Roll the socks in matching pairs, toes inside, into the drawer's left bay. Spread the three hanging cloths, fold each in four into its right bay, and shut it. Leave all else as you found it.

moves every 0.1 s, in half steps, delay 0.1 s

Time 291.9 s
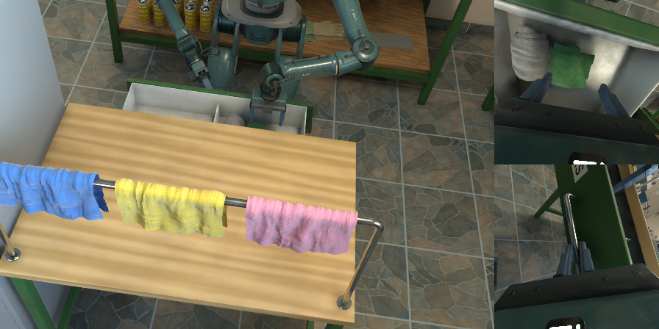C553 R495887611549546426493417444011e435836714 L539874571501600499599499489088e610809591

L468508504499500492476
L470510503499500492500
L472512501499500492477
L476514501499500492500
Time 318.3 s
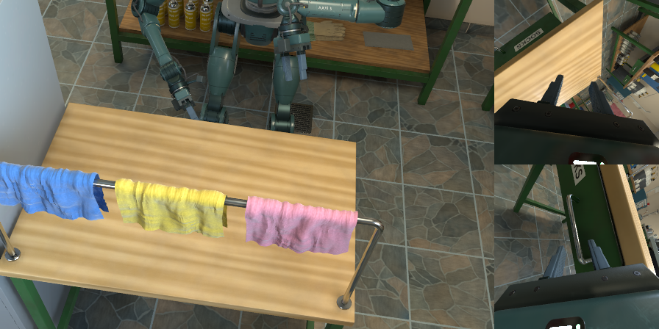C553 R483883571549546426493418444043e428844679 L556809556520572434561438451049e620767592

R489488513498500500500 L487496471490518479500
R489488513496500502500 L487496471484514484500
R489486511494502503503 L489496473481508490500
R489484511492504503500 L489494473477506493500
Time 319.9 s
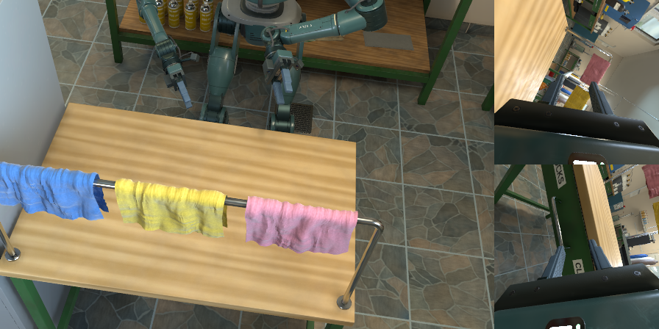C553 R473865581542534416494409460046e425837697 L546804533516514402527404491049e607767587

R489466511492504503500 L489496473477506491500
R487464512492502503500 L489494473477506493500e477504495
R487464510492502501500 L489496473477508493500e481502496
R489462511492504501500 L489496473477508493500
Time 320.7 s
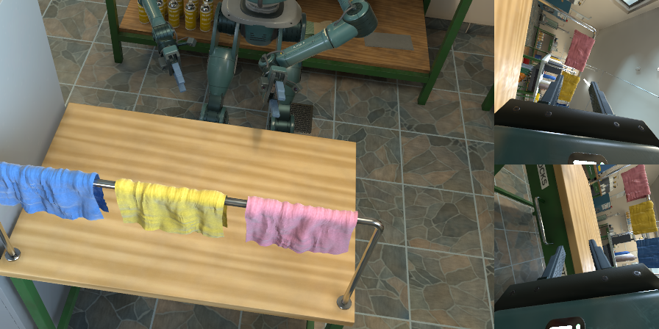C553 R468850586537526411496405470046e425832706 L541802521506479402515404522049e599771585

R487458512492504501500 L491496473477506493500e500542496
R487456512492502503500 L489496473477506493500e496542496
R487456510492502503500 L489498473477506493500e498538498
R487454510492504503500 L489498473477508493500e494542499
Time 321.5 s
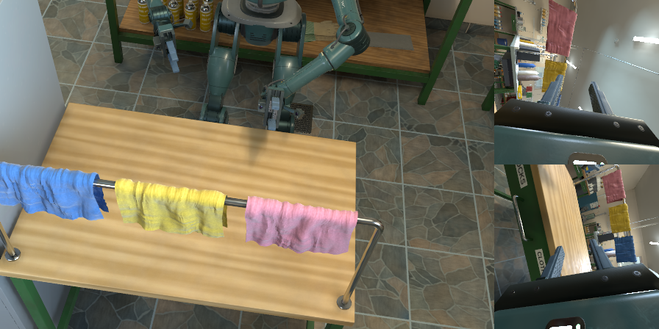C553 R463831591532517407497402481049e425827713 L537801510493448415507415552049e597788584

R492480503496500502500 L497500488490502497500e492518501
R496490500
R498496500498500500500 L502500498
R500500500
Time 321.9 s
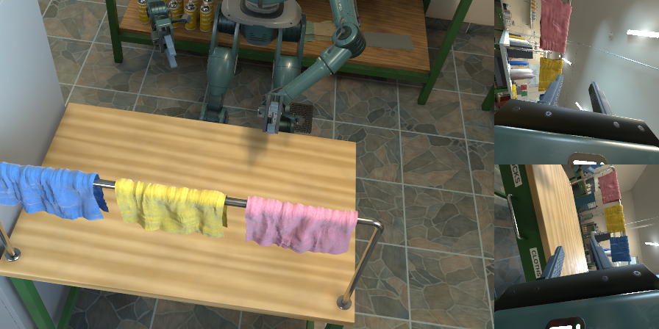C553 R461827591532516406498401483049e423824715 L537801508491443419507418557049e595791584

hold
hold
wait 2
R502498498500500496500
R504496496501500488500
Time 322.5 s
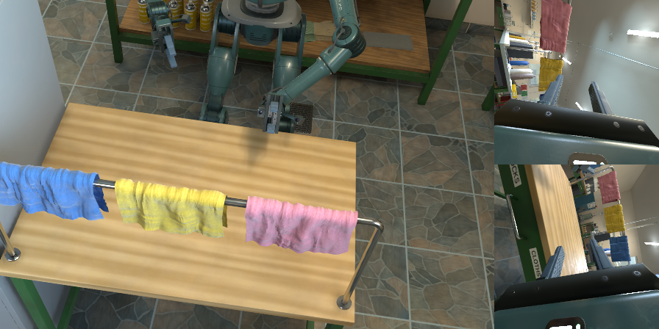C553 R461827591532515406498401483049e423824715 L536801508491443419507418557049e595791584

R505492491500500480500
R506488485499500474500
R510486481498500466500
R511482477497498458500
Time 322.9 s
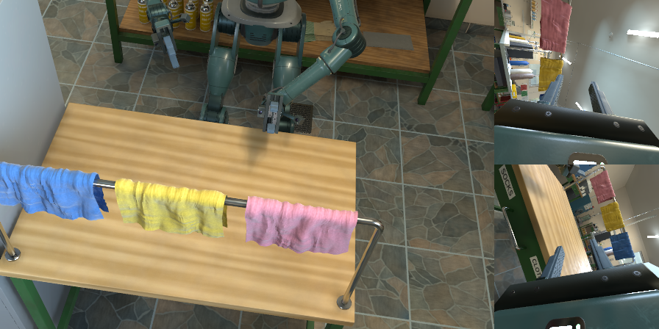C553 R462825589533510406482403484049e424826713 L536801508491443419507418557049e595791584

R509478475498498450500
R507474471497496442500
R504472465499496436500
R502470462500496432500
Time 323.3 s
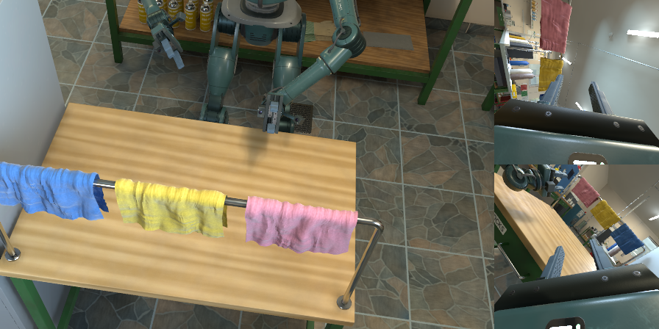C553 R464820583536494407447416485049e423831707 L537801508491443419507418557049e595791584

R499468458501496425500
R494468452503494421500
R488472447503494417500
R481476444504494415500e486508433
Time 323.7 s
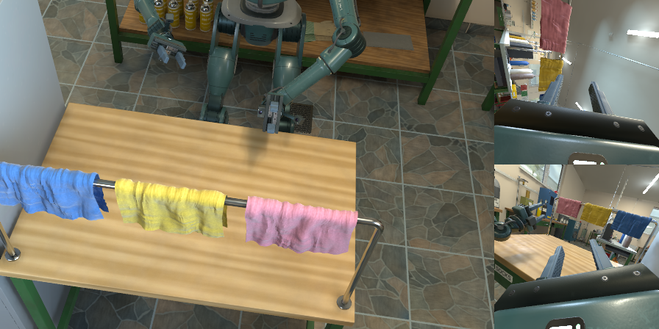C553 R464814573531477408412457481049e423836696 L537801508491443418507418557049e595791584

R477480440506492411500e488506431
R472486435508492411500e492504428
R468494431510494410500e495502426
R469504427512496410500e497500422
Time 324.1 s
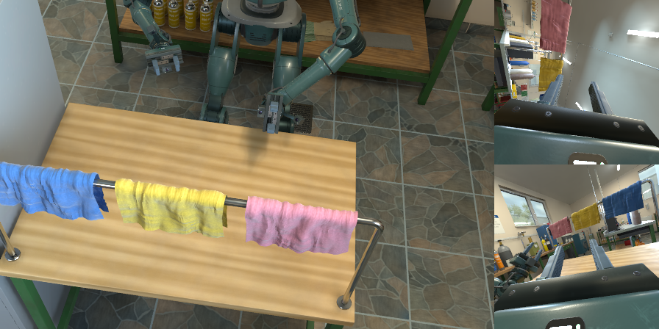C553 R459810560517465408405520475049e421838682 L536801508491443418507418557049e595791584

R477516426512498414500e501500419
R495524426509498420500e507498417
R516530428506498427500e514498412
R534530432505496435500e522496409
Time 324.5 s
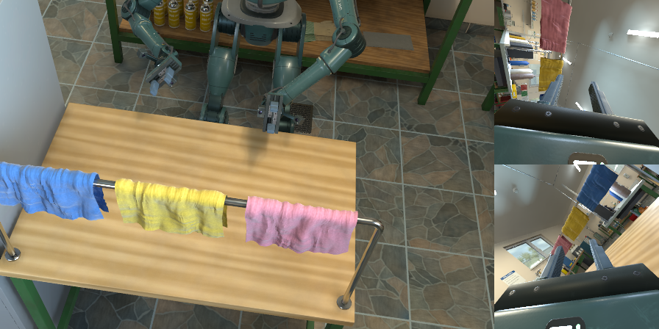C553 R456814544498467406435572477049e421838665 L536801508491443418506418557049e595791584

R547526436503496441500e524490409
R558522441500494448500e526482408
R566520446499494456500e528474410
R573518451500492464500e530468414
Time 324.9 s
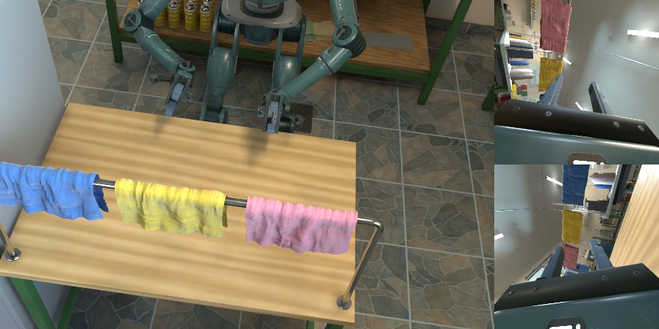C553 R466819531488471405470592476049e426836646 L537801508491443418507418557049e595791584

R576512459499492472500e531464418
R573508465498492480500e530460424
R567504470496494484500e530456428
R555496473495494489500e529452436
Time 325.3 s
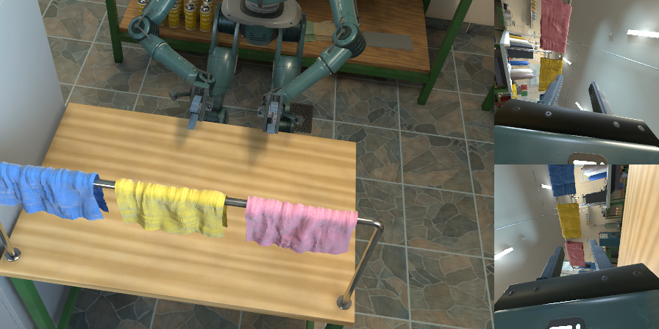C553 R481821523487472405490596473049e433829628 L537801508491443418507418557049e595791584

R545488475491496493500e529448440
R534482478489498495500e528446446
R528476481488498497500e527446453
R520470482486498500500e523446459
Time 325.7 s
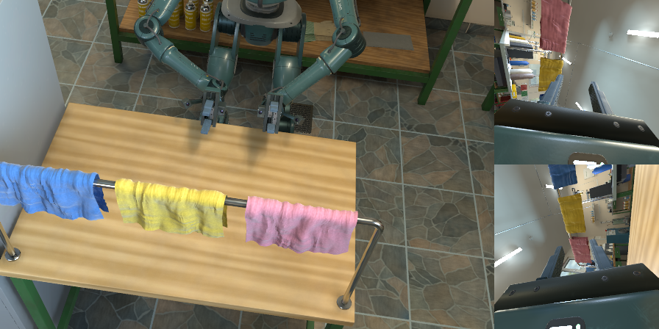C553 R490818518488465407496594466049e439818615 L536801508491443419507418557049e595791584

R512466484484498500500e524448463
R506464485484500502500e523454469
R503462488484500502500e519456476
R501462490486500502500e516458480
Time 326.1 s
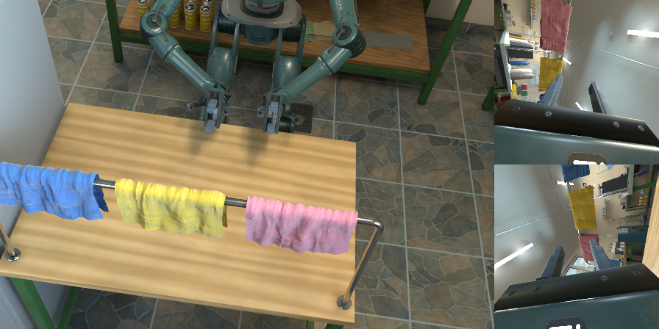C553 R492811514489455412495589455049e444807607 L536801508491443419507418557049e595791584

R499464492486500502500e516460482
R499468494486500504500e515470486
R498472496488500503500e509474491
R498478496492500501500e507480493
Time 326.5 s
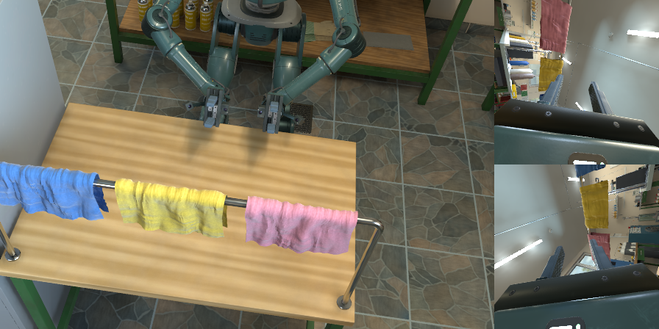C553 R492804513490446417494584446049e448800604 L537801508491443419507418557049e595791584

R498484498494500501500e506486495
R500492498
hold
R500500500
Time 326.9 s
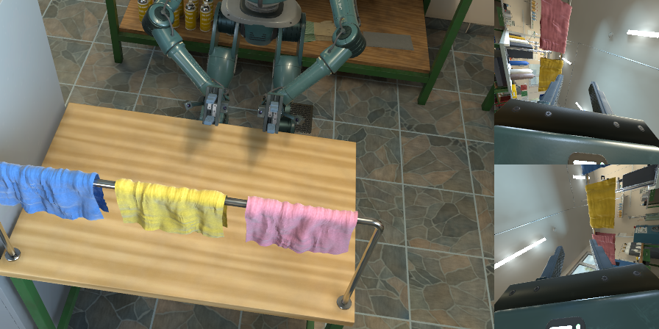C553 R492801512491442419493582443049e449796602 L537801508491443419507418557049e595791584

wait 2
B502501500
B508505500
B519512500
B531519500
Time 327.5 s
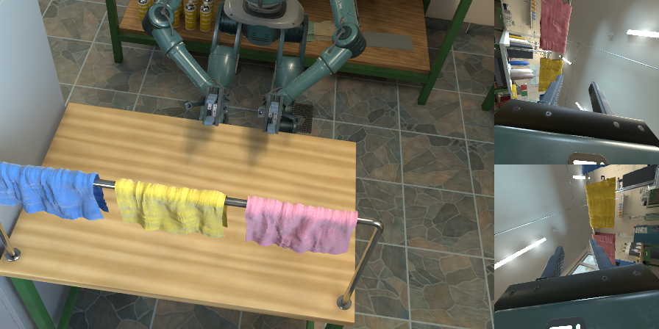C553 R492801512491442419493582443049e449797601 L537801507491443419506418557049e596791583

B542525501
B549530501
B553533500
B554533500
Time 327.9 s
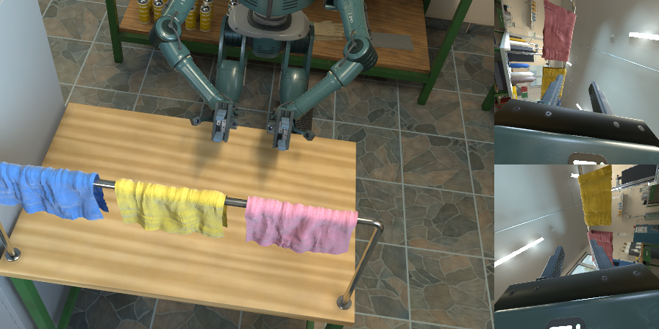C553 R500801495491443419493582443049e457796584 L545801490491443419506418557049e603791566

B551531500
B545528501
B538523500
B527517500
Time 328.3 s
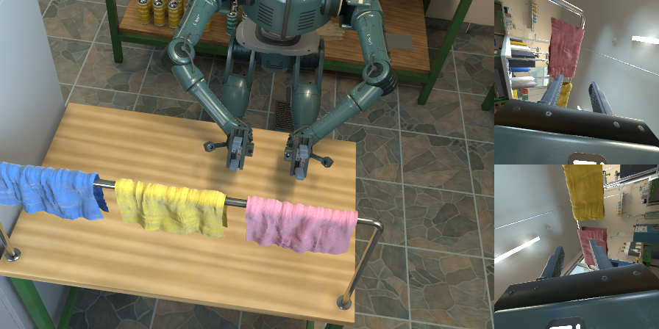C553 R511801471491443419493582443049e468797561 L556801466491443418506418557049e614791543

B515509500
hold
B500500500
B501500500
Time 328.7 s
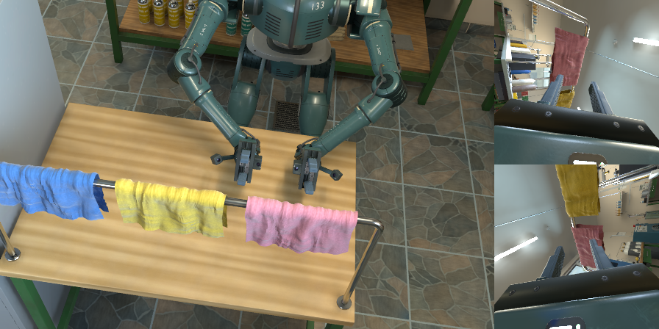C553 R516801463491443419493582443049e472797553 L560801458491443418506418557049e618791534

B503502500
B504502500
B504503500
L500500500 B505503500
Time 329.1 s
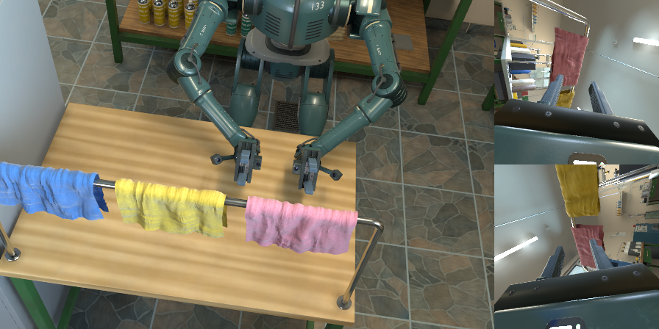C553 R516801462491443419493582443049e472797552 L560801457491443418506418557049e618791534

B506504500
B506504500
B506504500
B507504500
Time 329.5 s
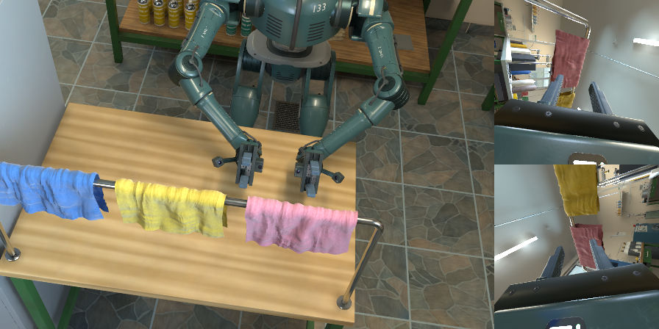C553 R517801460491443419493582443049e473797550 L561801455491443418506418557049e620791531

B508505500
B509505500
B509505500
B509505500
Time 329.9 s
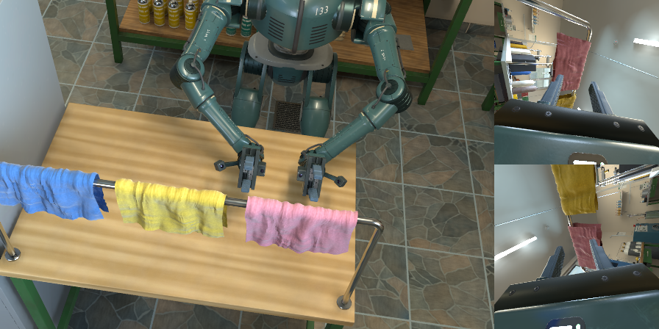C553 R518801456491443419493582443049e475797546 L563801452491443418506418557049e621791528

B509506500
B509506500
B509506500
B509506500
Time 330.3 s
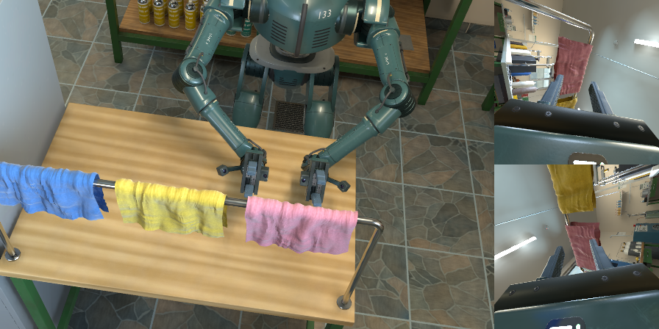C553 R520801452491443419493582443049e477797542 L565801447491443418506418557049e623791524

B510506501
B510506501
B509505500
B509505500
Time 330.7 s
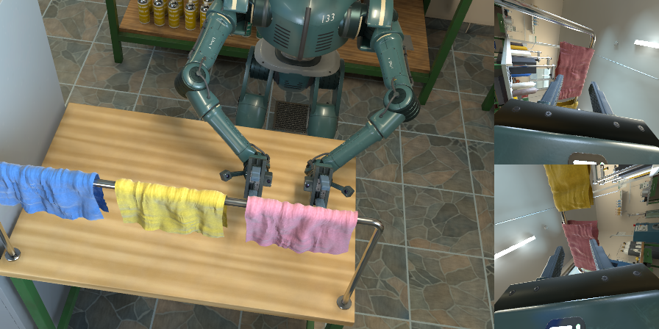C553 R523801448491443419493582443049e479797538 L567801443492443418506418557049e625791520

B509505500
B508505500
B507505500
B507505500
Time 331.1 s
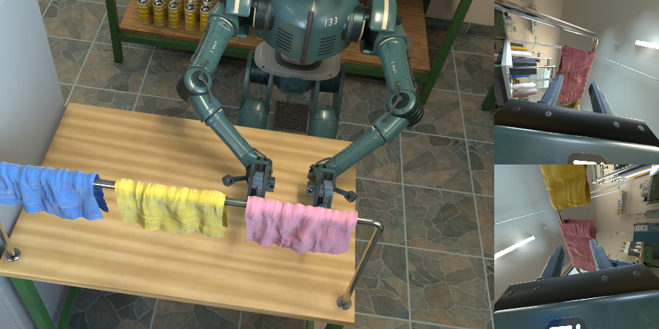C553 R524801444491443419493582443049e481797534 L569801439492443418506418557049e627791516

B507504500
B506504500
B506503500
B505503500
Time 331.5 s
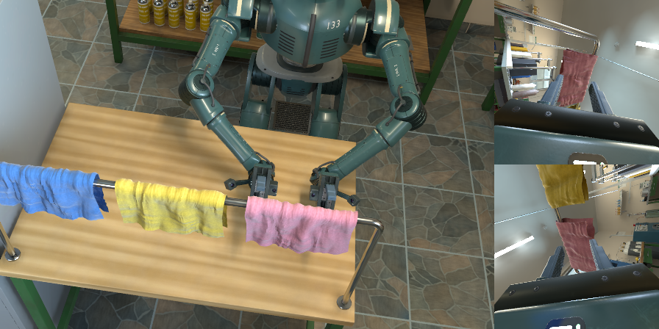C553 R526801441491443419493582443049e482797531 L570801436492443418506418557049e628791513

B504502500
B503502500
hold
B501501500
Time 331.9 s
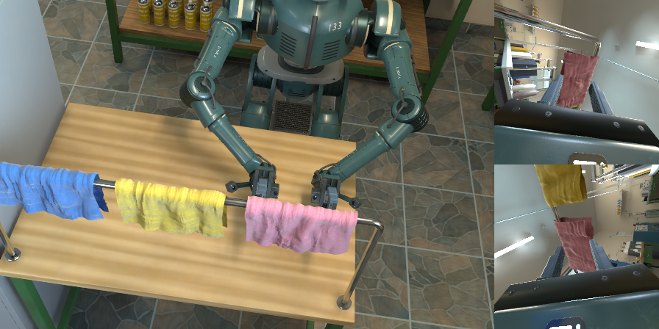C553 R527801439491443419493582443049e483797529 L571801434492443419506418557049e629791511

hold
hold
hold
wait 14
R499496494 L499498494
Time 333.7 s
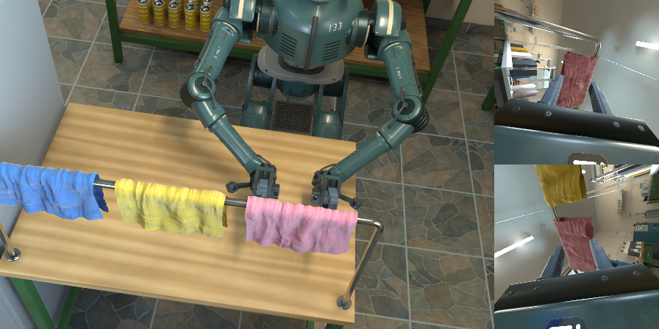C553 R527801439491443419493582443049e483797529 L571801434492443418506418557049e630791511

R498490486 L500494484
R497482472502500500500 L499488472502500500500
R496478462504500500500 L498484462504500500500
R497474458504500500500 L497482456
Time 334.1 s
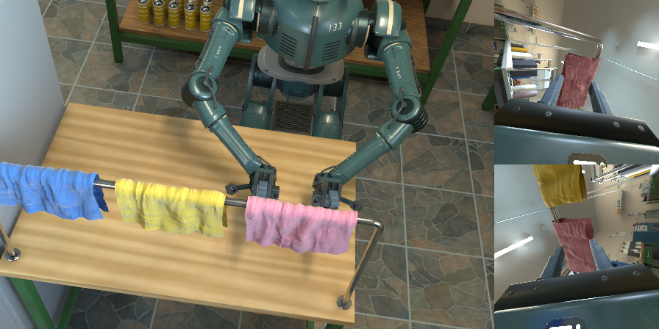C553 R526798435491443418493582444049e484796528 L571799430491443418506418556049e629791511

R495474458504500500500 L497482456504500500500
R495476458504500500500 L497486458504502500500
R496480462504500500500 L498486460504502500500
R496486464504500500500 L496488462
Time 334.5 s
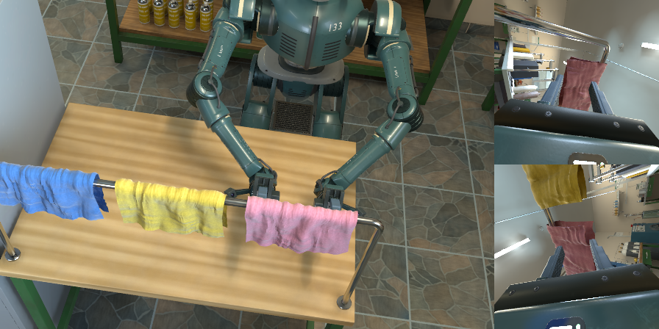C553 R525793426491445417494584446049e488794527 L571796421491445417506416554049e626790510

R496488464 L496490464504500500500
R496492466 L496492466e474498501
R496494468502500500500 L496494466
R496496468 L494492466
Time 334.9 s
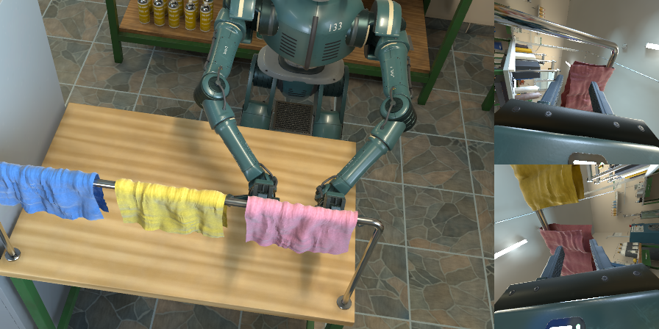C553 R525791419490446416494584447049e493794525 L570794413491447416506415553049e621791510

R497494470 L497496470
R497496476 L497496476
R498494482 L498496482
R499492490 L497490490
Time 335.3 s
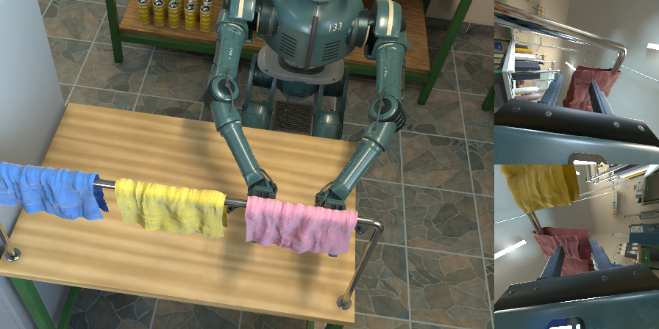C553 R524790413490447416494585447049e499795524 L569793407491447416506415553049e614793511

R500488496 L499488494
R500484498 L500484498
R500482498 L500482500
R500486500 L500486500
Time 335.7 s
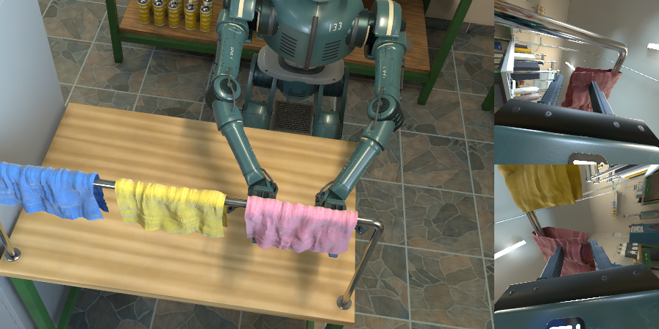C553 R524787412490447416494585447049e501794524 L569790406491447416506415553049e613793511

R500490500 L500492500
L500496500
hold
hold
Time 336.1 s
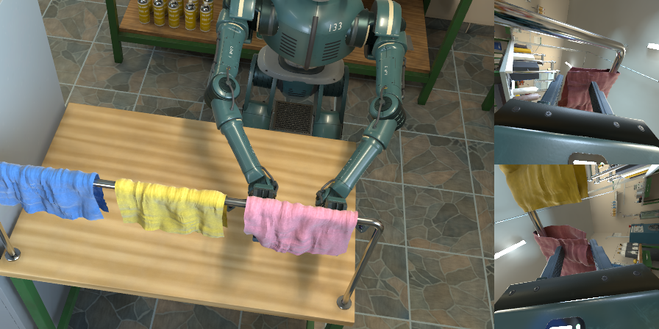C553 R524785412490447416494585448049e500793524 L569788406491447416506415553049e614791511

hold
hold
hold
hold
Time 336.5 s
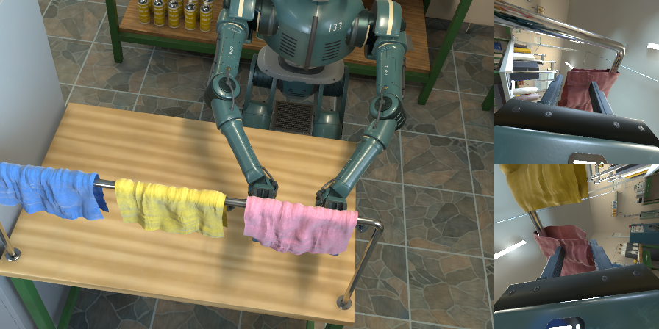C553 R524785412490447416494585447049e500793524 L569788406491447416506415553049e614791511

hold
R500500500500500500494 L500500500500500500493
hold
L500498498
hold
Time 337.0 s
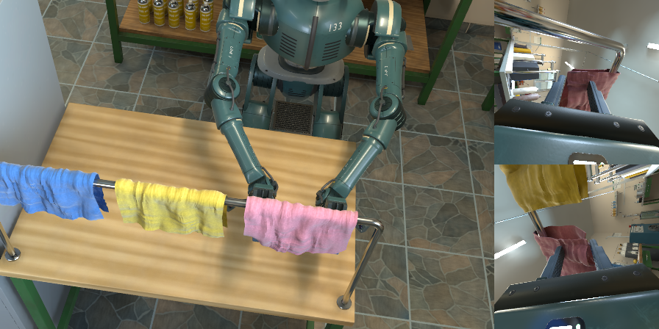C553 R524785412490447416494585447049e500793524 L569788406491447416506415553042e614791511

L500500500
hold
hold
hold
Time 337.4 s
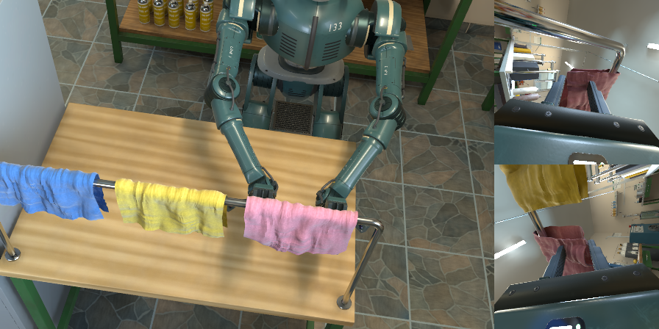C553 R524785412490447416494585447043e500793524 L569788406491447416506415553042e614791511

R500500500500500500492 L500500500500500500493
R500498500
hold
hold
